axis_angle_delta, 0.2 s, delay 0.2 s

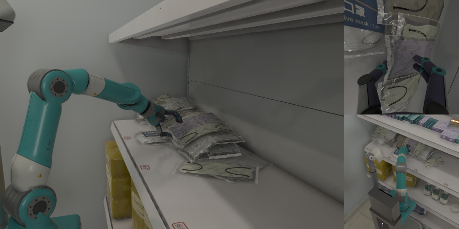R 522 233 66, 78 24 -57, 55 17 82, 45, tips 0 -30 122, 10 29 123, -10 29 123. Camera 198 -758 330, 30 93 -20, 95 -30 1

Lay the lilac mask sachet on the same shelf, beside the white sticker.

position: 0.0 0.1 0.2; gripper: 3.1; thumb: 0.0 0.8 0.0; index: 0.0 -0.8 0.0; middle: 0.0 -0.8 0.0
